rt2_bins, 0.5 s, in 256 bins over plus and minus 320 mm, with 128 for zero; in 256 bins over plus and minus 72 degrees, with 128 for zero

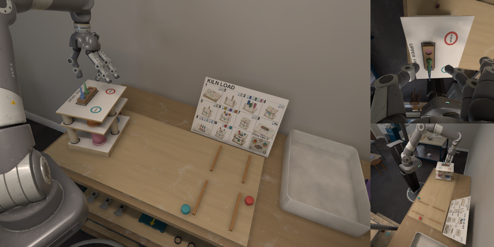R 472 392 1163, -17 -14 -98, 44 -90 6, 62, tips 0 -44 176, 30 114 165, 0 42 178, -30 113 167. Base. Camera 56 -460 1711, 59 44 -67, 66 -75 8

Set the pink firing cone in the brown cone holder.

0 175 140 125 134 116 139 127 128 128 128 128 130 126 128 128 128 128 131 126 128 128 128
